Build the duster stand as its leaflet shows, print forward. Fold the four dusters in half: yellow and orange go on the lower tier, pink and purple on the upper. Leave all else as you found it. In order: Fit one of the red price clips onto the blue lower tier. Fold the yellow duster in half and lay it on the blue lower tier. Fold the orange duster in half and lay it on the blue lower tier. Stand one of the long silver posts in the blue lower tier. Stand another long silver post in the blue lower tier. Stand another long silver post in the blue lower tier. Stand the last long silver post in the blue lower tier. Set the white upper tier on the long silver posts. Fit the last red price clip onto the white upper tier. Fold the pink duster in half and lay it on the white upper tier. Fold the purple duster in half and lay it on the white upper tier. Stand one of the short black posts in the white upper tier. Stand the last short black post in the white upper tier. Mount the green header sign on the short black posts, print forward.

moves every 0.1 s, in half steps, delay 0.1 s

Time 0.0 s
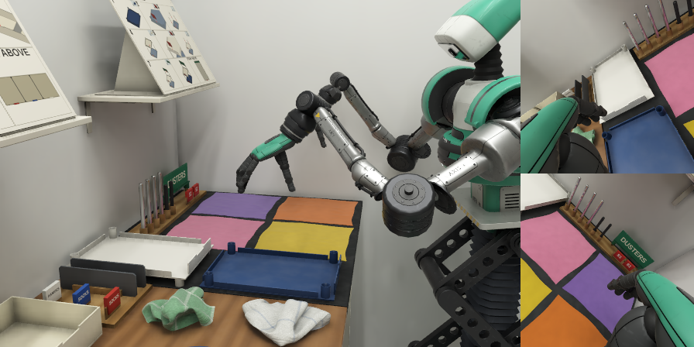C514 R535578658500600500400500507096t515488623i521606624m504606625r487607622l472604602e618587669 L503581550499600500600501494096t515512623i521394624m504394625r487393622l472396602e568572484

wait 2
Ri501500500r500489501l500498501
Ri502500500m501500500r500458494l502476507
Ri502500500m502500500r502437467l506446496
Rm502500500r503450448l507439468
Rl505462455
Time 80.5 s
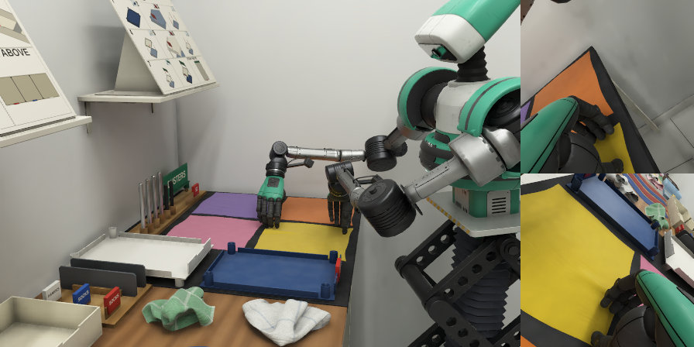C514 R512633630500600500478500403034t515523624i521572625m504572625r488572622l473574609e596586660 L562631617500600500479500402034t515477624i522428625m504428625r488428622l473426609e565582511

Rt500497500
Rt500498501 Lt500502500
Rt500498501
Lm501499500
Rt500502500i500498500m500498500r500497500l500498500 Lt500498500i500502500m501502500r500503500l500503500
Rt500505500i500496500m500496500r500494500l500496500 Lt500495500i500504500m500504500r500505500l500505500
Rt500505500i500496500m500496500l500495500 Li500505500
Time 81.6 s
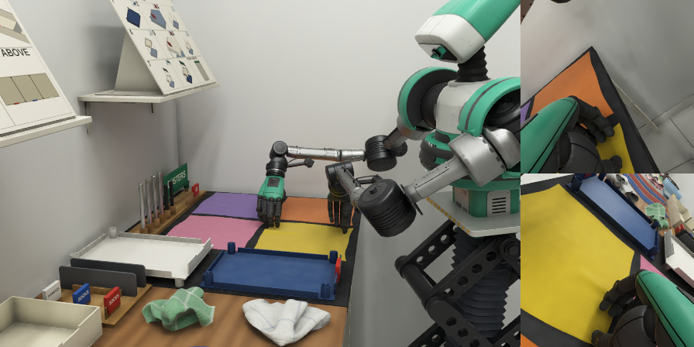C514 R512632631500600500478500403024t515526625i521565625m504566625r488563622l472567609e596585660 L562631617500600500478500402024t515472624i521433626m504434625r488435622l473434609e565582511

Rt500504500i500495500m500496500r500494500l500495500 Lt500496500i500506500m500505500r500505500l500505500
Rt500504500i500495500m500496500r500494500l500495500 Lt500496500i500506500m500505500r500505500l500505500
Rt500504500i500495500m500496500r500494500l500494500 Lt500496500i500507499m500505500r500505500l500505500
Rt500506500i500495500m500496500r500494499l500494500 Lt500496500i500508499m500505500r500505500l500505500
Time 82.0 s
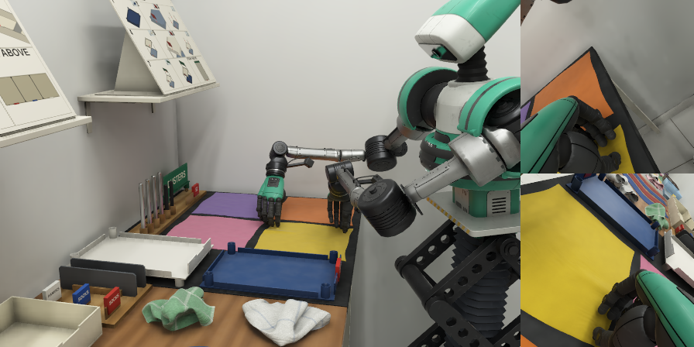C514 R512632631500600500478500403016t515530625i521560625m504561625r488555622l472560609e596585660 L562631617500600500479500402014t515468624i521438626m504440625r488441622l473440609e565582511

Rt500506500i500495500m500495500r500494499l500494500 Lt500496500i500507499m500505500r500505500l500505500
Rt500507499i500495500m500495500r500494500l500494500 Lt500495500i500505500m500505500r500505500l500505500
Rt500508499i500495500m500495500l500494500 Lt500495500i500506500m500505500r500505500l500505500
Rt500508499i500494500m500495500r500498500l501495500 Lt500495500i500506500m500505500r500505500l500506500
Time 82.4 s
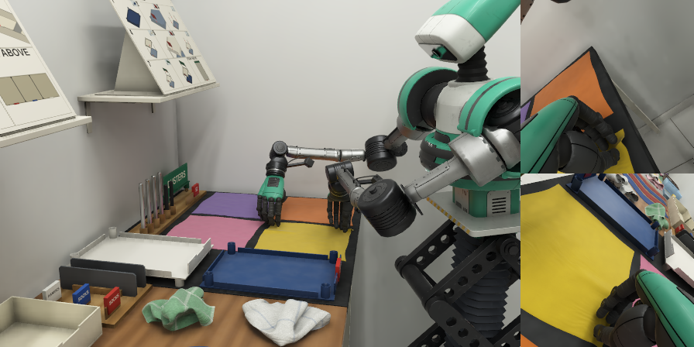C514 R512632631500600500478500403005t515534625i521554626m504555625r488548622l472553610e596585660 L562631617500600500479500402003t515463624i521444626m504446625r488448622l472446609e565582511

Ri500494499m500495500 Lt500495500i500507499m500505500r500505500
Rt500507500m500495500 Lt500495500i500508498m500505500
Rt500507500m500495500 Lt500494500
Rt500509499i499498499
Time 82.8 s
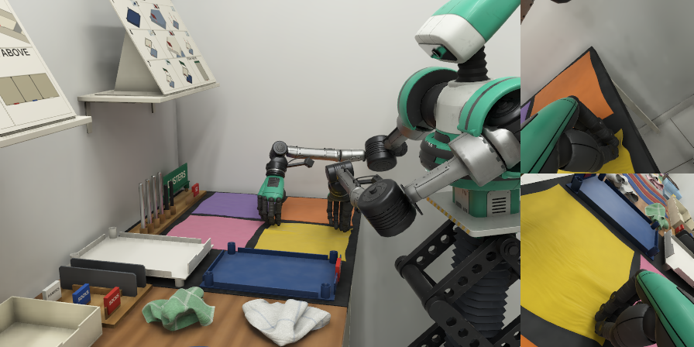C514 R512632631500600500478500403000t515538626i522549625m504549625r488547622l473549610e596585660 L562631617500600500478500402000t515459625i521449626m504451626r488453622l472451609e565582511

Ri499497499m500499500 Lt502483493i499511496m501506497
Rt502522491i498489495m500496497 Lt504465484i497520491m501510495
Rt504536482i497481491m501492495 Lt507455473i496527486m502513492
Rt507544473i497475487m501489493 L500500500t507457475
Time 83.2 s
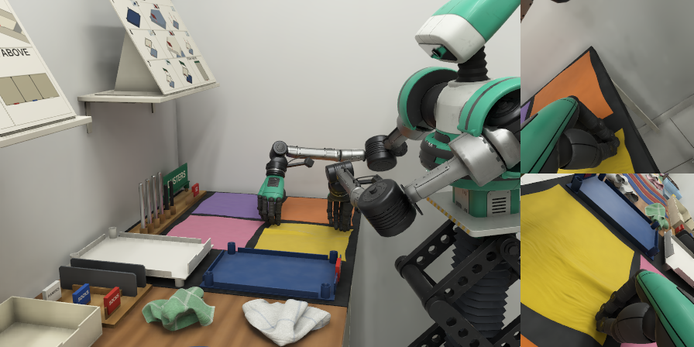C514 R512632631500600500478500403000t514542625i521549625m504547625r488547622l473549610e596585660 L562631617500600500478500402000t514454624i522450625m502454625r488453622l472451609e565582511

Rt507541474
hold
hold
R500500500t507537476
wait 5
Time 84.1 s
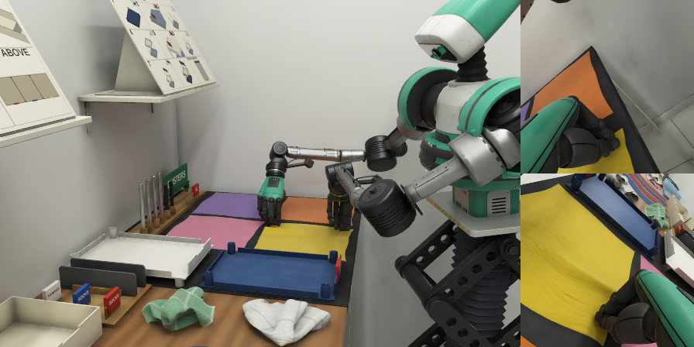C514 R512633630500600500478500403000t513547623i522549625m504547625r488547622l473549610e596586660 L562631617500600500479500402000t513450623i522451625m503453625r488453622l472451609e565582511

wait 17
Rt507534479i497479489m501492495r500502500l499502500 Lt507467480i496521489m502510494r499498500l499498500
Rt504513492i499495496m500506500r499512501l498510501 Lt504488493i498505497m501495500r499489501l498492501
Rt502485500i501516501m499517501r499521501l498522501 Lt502516500i500486500m499480501r499479501l498481501
Rt501475502i500520501m499522501r499523501l500524500 Lt502527502i500479501m500476501r500478501l501475500
Rt500474502i500520500r501513499l500515499 Lt502526503i499477500m500479502r501487499
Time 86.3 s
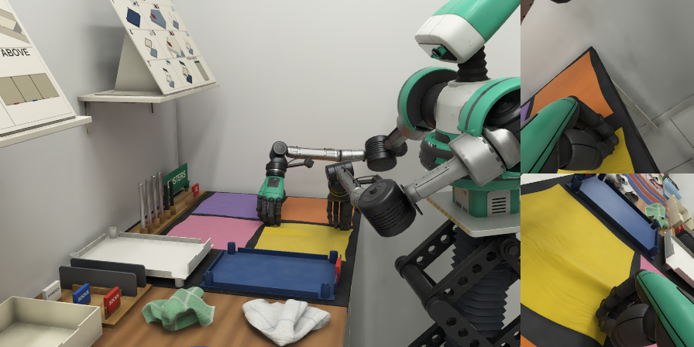C514 R512633630500600500478500403000t515542622i522556625m504557625r487562623l470564611e596585660 L562631617500600500478500402000t514454622i522444625m503442625r487438623l470438611e565582511

Ri498520499m500515500r501509499l502507499 Lt500520501i498481499m501487500r501491499l502492499
Ri498515498m499511499r501504499l501503499 Li498486498m500491499l501497499
Ri499505499m499509499 Li499494499m500493499
Ri500498501m499506500 Li500502500
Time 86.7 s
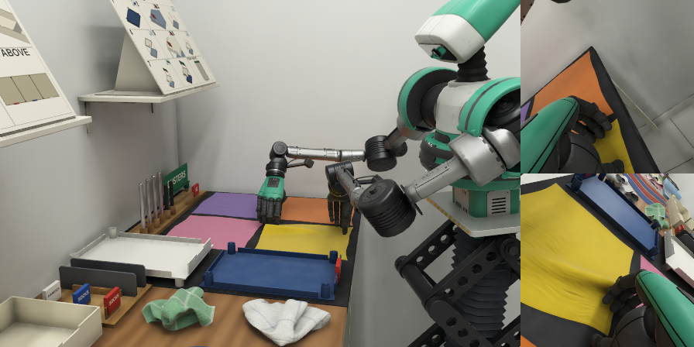C514 R512633630500600500478500403042t515520624i520579624m504575625r488574622l472576609e596586660 L562631617500600500479500402041t515479624i520421624m504425625r488426622l473424609e565582511

Ri501495501 Li501505501m500498500
Rm500499501 Lt500493499i501501501m500501500r500501500l500501500
Ri500496500m501497500 Lt501483497i500505500m500504500
Rm501496500 Lt502474493i500510498m500507499
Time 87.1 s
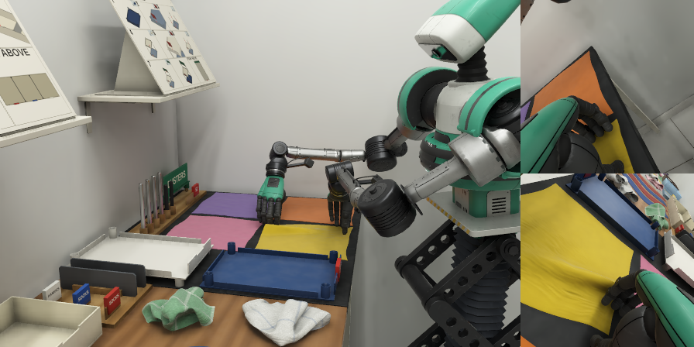C514 R512633630500600499478499403042t515519624i521575625m503578625r488574621l472576609e596586660 L562631617500600500479500402038t515477624i521424625m504423625r488426622l473424609e565582511

Rm501496500 Lt502480494m500507499r500502500l500502500
Ri500499500m500496500 Lt499516503i500498501m500500501r500499500l500499500
Rm500499500
hold
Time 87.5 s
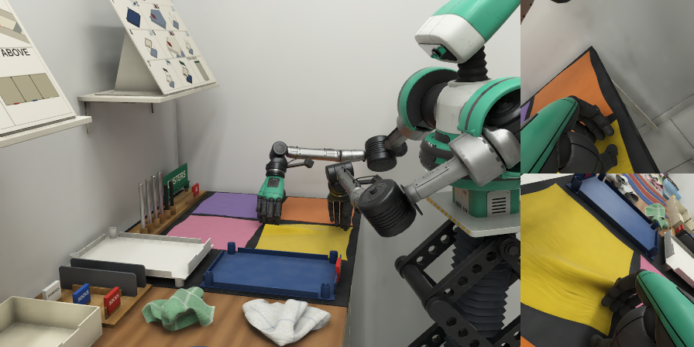C514 R512633630500600499478499403040t515519624i521574625m504574625r488574621l472576609e596586660 L562631617500600500478500402023t516467622i521430625m504428625r488427622l473424609e565582511

Lm500498500
Li500497500m500498500
hold
Li500497500
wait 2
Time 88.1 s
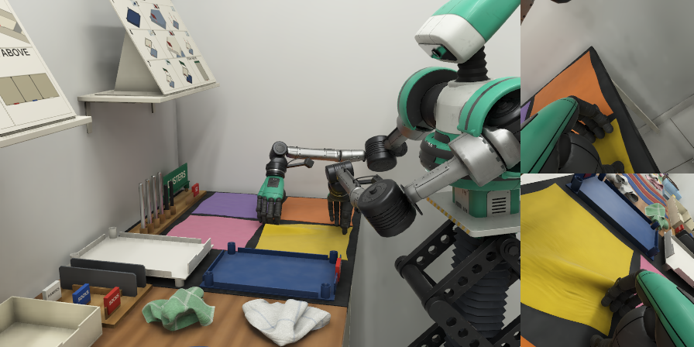C514 R512633630500600499478499403040t515519624i521574625m504574625r488574621l472576609e596586660 L562631617500600500479500402039t515480624i521426625m504426625r488426622l473423609e565582511

hold
R500502500 L500502500
R500504500 L500504500
R500506500 L500506500
Li501499501
Rm500500501 L500506500m500499501
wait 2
Rm499501501
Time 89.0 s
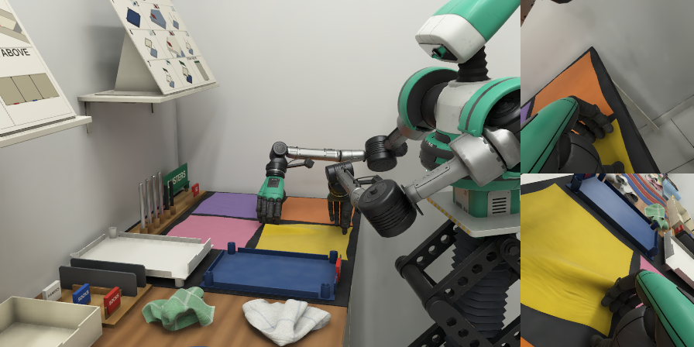C514 R512633630500600499478499403039t515519624i521573625m504573625r488574621l472576609e596586660 L562631617500600501479501402039t515481624i521426626m504426625r488426622l473423609e565582511

Rt500502500i500498500m499498500r500498500l500497500 Lt500498500i500503500m500503500r500504500l500503500
Rt500504500i500496500m500495500r500495500l500494500 Lt500495500i500506500m500505500r500506500l500505500
Rt500504500 L500508500i500506500m500505500r500506500
Rt500504500i500495500m500495500r500495500l501495500 L501508498t500495500i500507500m500505500r500506500l500505500
Rt500504500i500495500m500499500r500495500l501495500 Lt500496500i500505499m500505500r500506500l499505500
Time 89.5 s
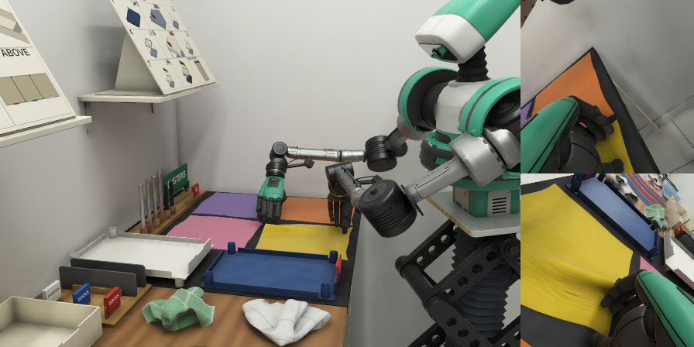C514 R512633630499600499478499402034t515523624i521572625m504572625r488570621l472571609e596586659 L562631618500600501479501402032t515477624i521428626m504431625r488432622l473428609e565582511

R501508504i500494500r500495500l500495500 Lt500496500i500503499m500505500r500506500l500505500
R501508504t500503501i500493500r500495500l500495500 Lt500496500m500506500r500506500l500505500
Rt500503500i500498499r500495500l500495500 Lt500495500m500506500r500506500l500505500
Rt500504500i500498499r500495500l500495500 Lt501494500i500501500m500506500r500506500l500505500
